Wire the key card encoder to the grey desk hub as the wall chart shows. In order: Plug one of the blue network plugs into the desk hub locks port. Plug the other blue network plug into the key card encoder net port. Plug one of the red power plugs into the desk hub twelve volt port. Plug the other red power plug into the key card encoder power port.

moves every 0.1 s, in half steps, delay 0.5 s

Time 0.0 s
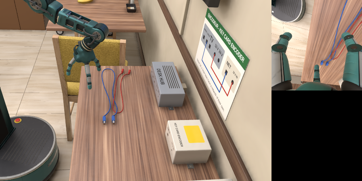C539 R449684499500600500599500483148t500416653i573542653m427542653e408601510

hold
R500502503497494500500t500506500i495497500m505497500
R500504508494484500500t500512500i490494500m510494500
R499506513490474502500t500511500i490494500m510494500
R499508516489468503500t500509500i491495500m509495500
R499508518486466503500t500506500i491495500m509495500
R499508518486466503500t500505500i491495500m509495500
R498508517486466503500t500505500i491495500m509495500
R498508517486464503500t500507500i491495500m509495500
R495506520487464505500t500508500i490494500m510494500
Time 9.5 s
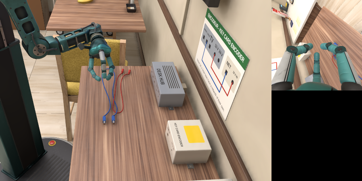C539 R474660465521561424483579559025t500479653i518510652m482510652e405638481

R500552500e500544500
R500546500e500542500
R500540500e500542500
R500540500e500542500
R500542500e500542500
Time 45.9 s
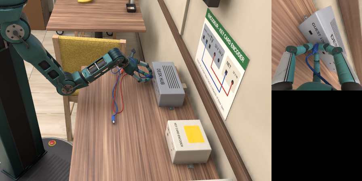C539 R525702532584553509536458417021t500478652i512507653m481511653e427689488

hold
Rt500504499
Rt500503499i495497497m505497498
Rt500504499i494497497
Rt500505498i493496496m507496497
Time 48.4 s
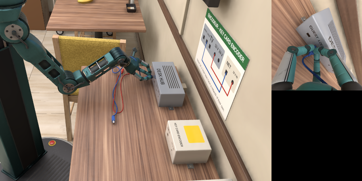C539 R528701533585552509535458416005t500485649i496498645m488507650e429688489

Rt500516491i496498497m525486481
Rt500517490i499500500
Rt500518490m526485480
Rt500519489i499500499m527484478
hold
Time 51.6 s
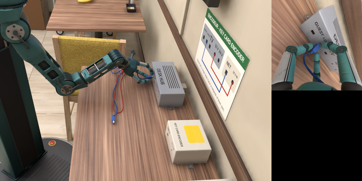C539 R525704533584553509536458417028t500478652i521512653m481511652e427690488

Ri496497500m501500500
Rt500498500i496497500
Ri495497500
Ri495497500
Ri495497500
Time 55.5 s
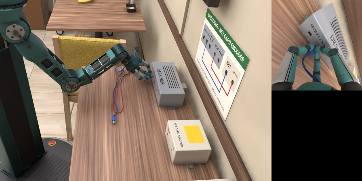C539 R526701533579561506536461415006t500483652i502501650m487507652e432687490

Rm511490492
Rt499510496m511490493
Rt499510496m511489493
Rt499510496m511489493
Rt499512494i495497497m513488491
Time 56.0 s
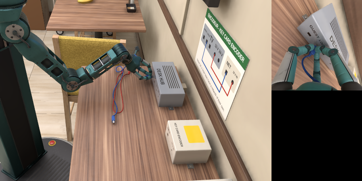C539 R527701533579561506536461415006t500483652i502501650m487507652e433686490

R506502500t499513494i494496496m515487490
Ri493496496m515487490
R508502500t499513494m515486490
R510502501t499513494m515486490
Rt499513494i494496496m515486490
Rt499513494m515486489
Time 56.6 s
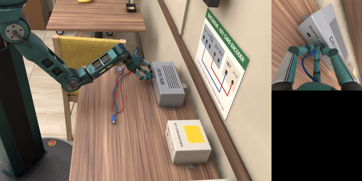C539 R528701533579561506536461415006t500483652i502501650m487507652e433686490

Rm515486489
Rm515486489
Rt499510495i496497497m511490492
R503504500501498487500t500503499i499499499m504496498
R500504500502498472500t500499500i501500500m499500500
R497504500503498465500t500499500i502501500
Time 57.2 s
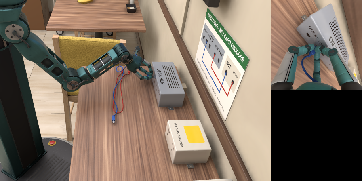C539 R528701533579561506536461415005t500483652i502501650m488507652e434685491

R497502500502496463500t500498500i503502501m499501500
R496504499502496463500t500498500m498501500
R496504499503498465500t500497500i503502501m498501500
R494504500503498473500i502501500
R497504500502498480500i504502501
Rt500496500i513507501m496502500
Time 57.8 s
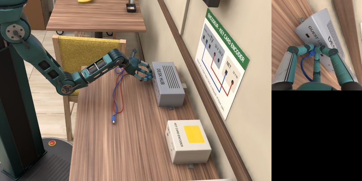C539 R528701533589545508530456415009t500481652i502501649m486508652e427690488

Rt500498500i513508502
Rt500499500i511506501
R497500500t500501500i506503501
R493502499m499501500
R486506498499500499500
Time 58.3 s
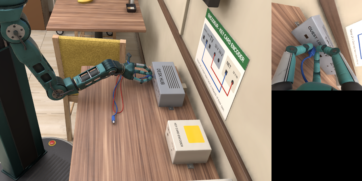C539 R527701533597522510520452415016t500478652i507504650m484509652e417694484

R480510498
R476512499
R477512498
R480512498
R486508500
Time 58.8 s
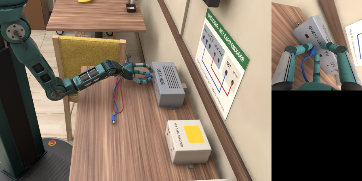C539 R526702533597521510520452415029t500476652i520511652m480511652e416694484

R492508500
R496504499
hold
R499500499
hold
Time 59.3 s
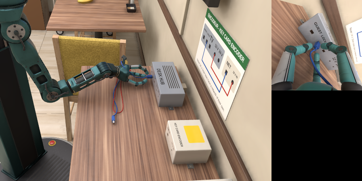C539 R521705532597521510520451415030t500476652i520511652m480512652e411696482

R500500500
hold
Rt500502500i499499500m502499500
R501500501t500502499i498499499m503498499
R503502503t500508497i490494496m510494496
R503502503t500504501i497498501m503498501
Rm501499502
Rt500501501i500500502m500500502
Rt500505500i497498500m504498500
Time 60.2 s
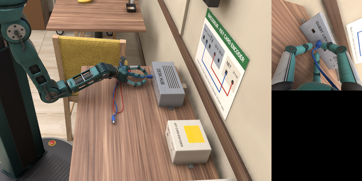C539 R520705532597521510520451415029t500477652i520511652m480512652e410696481

Rt500505500i496497500m505497500
Rt500505500i496498500
Rt500505500i496498500m504497500
Rt500505500i495497500m505497500
Rt500506500i499500500m505497500
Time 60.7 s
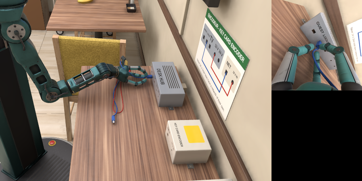C539 R520706533597521510520451415017t500483652i515509652m485508653e410696482

Rt500507499m505497499
Rt500505498i495497498m505497498
Rt500513492i483490491m515491490
Rt500521487i474485483m524486482
Rt500525485i470483478m529483477
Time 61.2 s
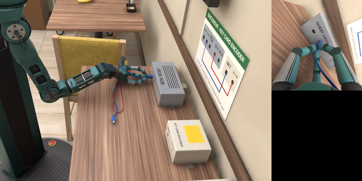C539 R520705533597521510519451415006t500489654i511506654m491505653e410696482

Rt500524485
hold
hold
R504502498
R507502498
R510500498
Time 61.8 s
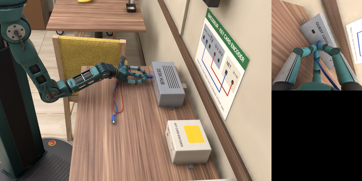C539 R520705533597520510519451415003t500491653i510506653m492505653e410696482

R513502498
R516502501
R518504501
R521504501
R523504499
R518504501
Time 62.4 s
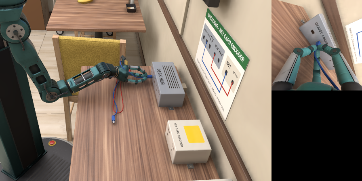C539 R520705533597520511519451415003t500491653i509505653m492505653e410696482

R516504501
hold
hold
R507502501
R500500500t500523486i473484479m528484478
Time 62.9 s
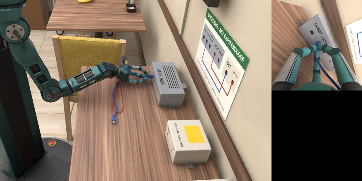C539 R522704533597520511519451415002t500491653i509505653m492505653e412696482

R499500501t500515490i480489485m520488485
R497500500t500501497i496498495m504498495
Rt500490499i507504499m492505499
Rt500489500i509505500m490506500
Rt500489501i510506501m489506501
Rt500496501i505503501m495503501
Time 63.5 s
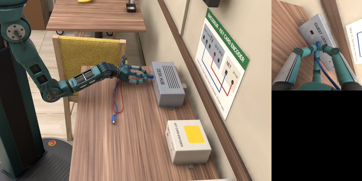C539 R522704533597520510519451415002t500491653i509505653m492505653e411696482

R500500500i501501500
R500500500t500498500i502501500m498501500
R494496500500500503500t500494500i505503500m495503500
R487492496500500506500
R478484491499500510500
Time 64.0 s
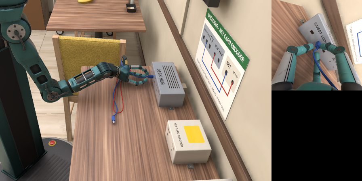C539 R522704532597521510519451415025t500478653i518510652m482510652e411696482

R475476480499500513500
R479462455499500516500
R484454435499500516500
R487454438498500514500
R487460452493500513500t500501499
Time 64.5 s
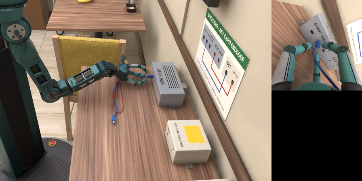C539 R520703532597524510521451415036t500473653i523513653m477513652e411696482

R489470473475492506500
R495488490450480497500t500503499
R500498500426468491500t500502499
R501502501408462490500t500501500
R500500503402460490500
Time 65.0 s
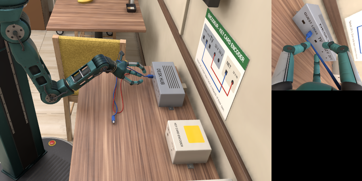C539 R515695520592537510528453416039t500470654i524514653m477514653e411696480

R499498501399458491500t500499500
R499500501399458491500
R500500500399458491500
R500500500401460489500
R500500500401460489500
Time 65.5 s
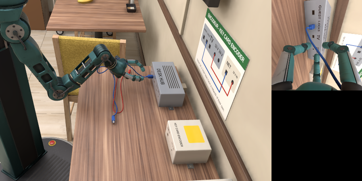C539 R514692518592538510539415466037t500473652i524514653m477514653e418694483

R500500500401458489500
R500500500398458489500
R500500500398458489500
R500500500399458488500
R499500499401458486500
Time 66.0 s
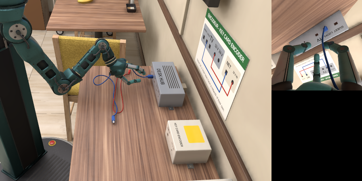C539 R514692518592539510525424560038t500472652i524514653m477514653e420692491

R499502499401458486500
R499500499402458488500
R499500499406460489500
R499500499420466491500
R499500499439474492500
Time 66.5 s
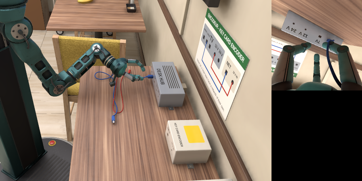C539 R514692518591540510487504599038t500472652i524514653m477514653e414694491

R500500500467486494500
hold
hold
R500500497500500500500
hold
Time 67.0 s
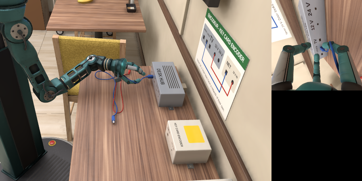C539 R514692518591540510462574555038t500472652i524514653m477514653e405697483

hold
R499498501500500506500t500497500i503502499m497502500
R494496503499500513500t500492500i509505499m492505500
R493494504498500520500t500488500i514508499m489506500
R493494504498500526500i514508500
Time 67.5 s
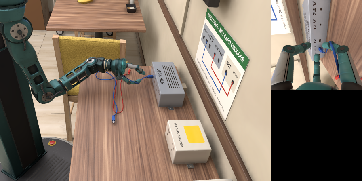C539 R514692518592539510461580546038t500472652i524514653m477514653e403698481

R493492504498500528500i511506500
R490492505497500530500i507504500
R490492505495500531500
R489492506495500531500i502501501
R489494506497500533500i500500501
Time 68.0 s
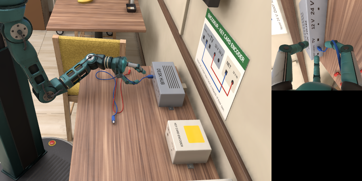C539 R513692518587549509453576546058t500463652i533519652m468518653e404697482

R489494506495500534500
R490492505495500534500i500500501
R490492505495500531500i500500501
R492494503498498520500
Ri498499500
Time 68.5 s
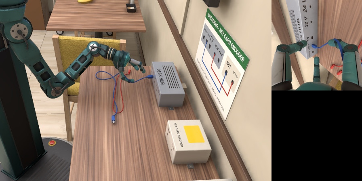C539 R510691520571570508434561544067t500460652i539522652m465520653e412695488

R500500500500500503500i498499500
hold
Ri498499500
hold
R500494500
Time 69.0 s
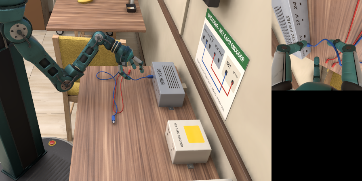C539 R507690521552585506421545542066t500460652i537522653m465520653e422690495

R500482500e500484500
R500466500e500466500
R500452500e501456501
R500448500e503454503
R500450500i500500499e501454501
R500456500e500456500
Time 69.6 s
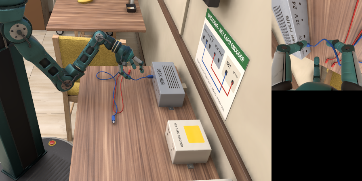C539 R507689521551586506421544542064t500460652i535520653m465520653e423689495

R499458499e500458500
R500460500e499460499
R500462500e499460499
R500472500e493462496
R500486500
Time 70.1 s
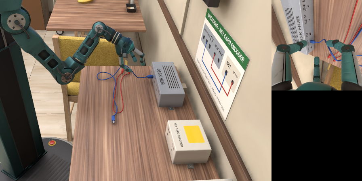C539 R507677521551586506421544542063t500460652i535520653m465520653e424679496

hold
hold
hold
hold
hold
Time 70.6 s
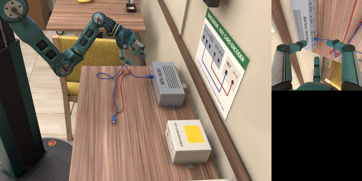C539 R507667521551586506421544542063t500460652i535520652m465520653e423668495

hold
R500502494508508497500t500504500i496498500m505497500
R500504489518514492500t500510500i491495500m509495500
R499506483524518489500t500511500i490494500m511494500
R498506482527522489500t500511500i490494500m510494500
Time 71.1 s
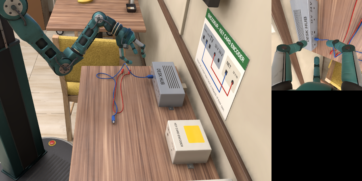C539 R507667521551586506421544542063t500460652i535520652m465520653e423667495

R498506482529524489500t500502500i497498500m504498499
R498508482529522489500t500509497i489494496m512493495
R499508480529522489500t500504500i497498500m502499500
R498508479531524488500t500505499i494497498m506497498
R498508479529524486500t500510496i487492494m513492494
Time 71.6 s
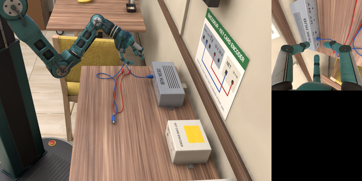C539 R507668519557582511428542556043t500470652i526515652m474515653e420669493

R498508479528522488500t500500501i500500501m500500501
R497508480529522489500t500505499i494497498m506497498
R497508480529522489500t500494503i509505504m490506504
R497508480528522488500t500495502i507504503
R498508479529522486500
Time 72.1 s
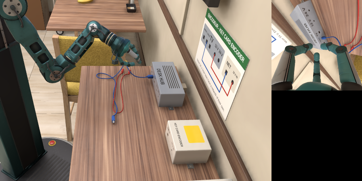C539 R507670514568571519447530579024t500478651i517510650m483510650e414672488

R498508479531524488500
R495508479531524488500
R495508479528522488500m500500501
R497508480528522488500
R498508479529522486500
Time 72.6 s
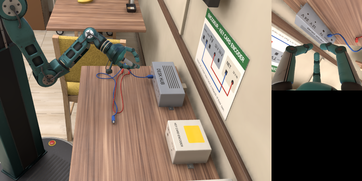C539 R507671509580557521467511594027t500478652i519511652m481511651e408674483

R495508479529522486500
R495506479529522486500
R495508479529522486500
R495508479529522486500
R492508479529522486500
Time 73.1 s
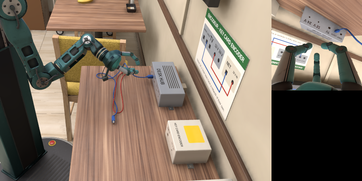C539 R506673503589541517487487598030t500476653i520512652m479512653e403675479

R494508480529522486500
R495508479529522486500
R495508479529522486500
R494508478529522486500
R492508479529522486500
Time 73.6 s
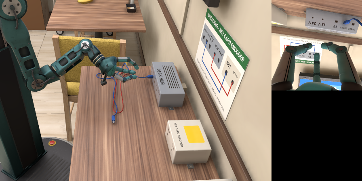C539 R505675497596526507503462592030t500476653i520512652m480512653e398676476

R494508480528522485500
R494508480528522485500
R494506480529522486500
R492506482529522486500
R492508482526520486500
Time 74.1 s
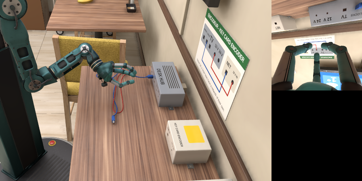C539 R503676491599513492514438577030t500476653i520512652m480512653e396676475

R495506487515512492500
R498502496506506497500
hold
hold
R497502492511508494500
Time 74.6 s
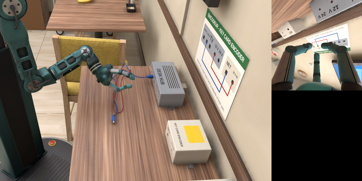C539 R502678486597504474518418554030t500476653i520512652m480512653e395676475

R494506483522518488500
R492510482528522485500
R492508482528522485500
R492508482528522485500
R492510482528524485500
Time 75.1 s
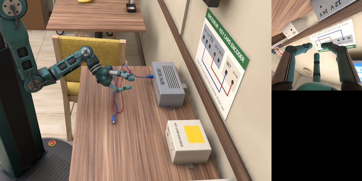C539 R501679484595502470518415549030t500476653i520512652m480512653e395676475

R492510482528524485500
R492508482528524485500
R491508483528522485500
R491510483526522486500
R491510483526524486500
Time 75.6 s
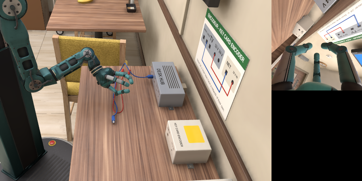C539 R499681479587500452512403523030t500476653i520512652m480512653e396676475

R494510483526524484500
R492510485526524484500
R492510485528524485500
R492510485528524485500
R492512485526524484500
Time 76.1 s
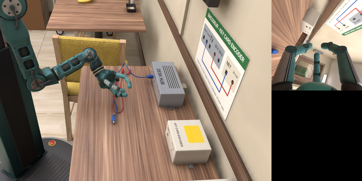C539 R496684474575503434501400496030t500476653i520512652m480512653e398676476

R491512486525524485500
R491512486525524485500
R491512486525524485500
R492512485525524485500
R492512485526524484500
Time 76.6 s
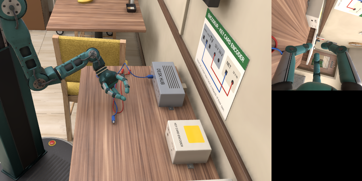C539 R494687469559511420483405474030t500476653i520512652m480512653e400676477

R492514485526524484500
R491514486525526485500
R493514488526526486500
R493516488525524485500
R493516488525524485500
